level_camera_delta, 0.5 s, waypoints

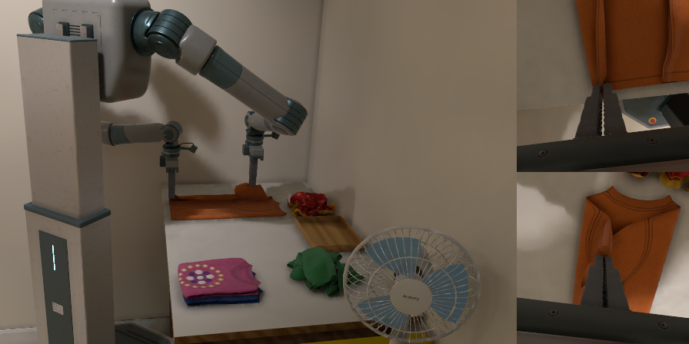R 12 664 1857, -1 100 6, 21 6 -98, 3. L -304 719 1831, -1 100 6, 21 6 -98, 5. Base. Camera 1539, 2 32 95, 100 -5 0

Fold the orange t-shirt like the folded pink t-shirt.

R510540460502500500501 L502508490501500500498 B500500500
